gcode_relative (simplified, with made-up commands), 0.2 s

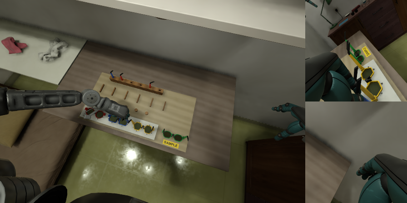R 449 -409 341, 0 0 -100, 100 0 0, 96, tips 15 -12 123, 21 106 124, 4 106 125, -13 107 122. L 330 215 132, 1 -11 -99, -3 99 -11, 0, tips 15 -39 124, 16 -55 125, 7 -45 65, -11 -42 57. Base. Head 17 69. Camera 213 17 821, 35 11 -93, 30 -96 0

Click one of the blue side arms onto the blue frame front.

T2 G91 G1 X0.0 Y0.3 Z-2.6
